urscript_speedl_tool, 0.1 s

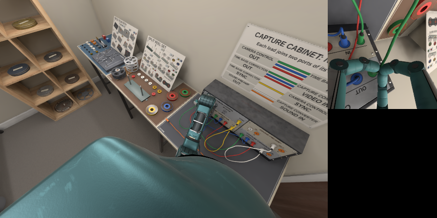R 243 611 469, 6 57 82, -47 -71 53, 2, tips 0 -15 137, 3 2 136, -9 5 135. Base. Camera 1614, 0 84 55, 100 0 0

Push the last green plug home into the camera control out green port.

speedl(in_tool([-0.001, -0.008, 0.004, 0.17, -0.41, -0.10]), a=5)
rq_move(240)
set_thumb([0.000, -0.040, 0.011])
set_index([0.075, 0.045, 0.020])
set_middle([-0.040, 0.025, 0.015])
set_base([0.000, 0.000, 0.00])
